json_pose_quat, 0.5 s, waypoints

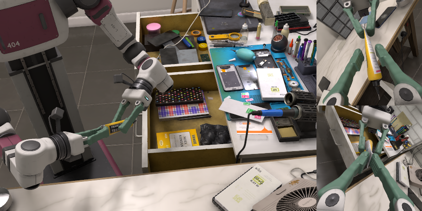R 456 79 284, -25 91 -34, 85 37 38, 3. L 443 134 265, 49 -81 -32, -85 -37 -37, 27. Camera 1134 -56 963, -68 31 -67, 48 88 -7
{"right": {"position": [0.456, 0.079, 0.284], "rotation": [0.375, -0.355, -0.738, -0.435], "gripper": 0.003}, "left": {"position": [0.443, 0.134, 0.265], "rotation": [0.177, 0.614, -0.533, 0.555], "gripper": 0.027}}

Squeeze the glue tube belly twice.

{"right": {"position": [0.456, 0.078, 0.284], "rotation": [0.376, -0.354, -0.737, -0.436], "gripper": 0.000}, "left": {"position": [0.443, 0.133, 0.265], "gripper": 0.000}}
